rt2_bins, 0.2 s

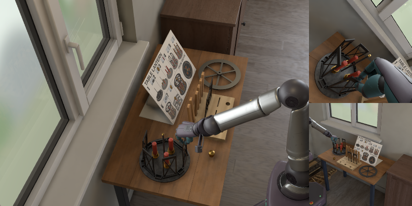R 537 -97 193, 4 -16 -99, 100 -8 5, 0, tips 16 39 124, 17 54 126, 7 45 63, -10 43 56, -22 42 51. Base. Camera 315 852 1631, 22 -60 -77, -96 -28 -5

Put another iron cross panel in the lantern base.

0 130 128 128 128 128 130 254 128 128 128 128 128 128 128 128 128 128 128 128 128 128 128 128 128 128
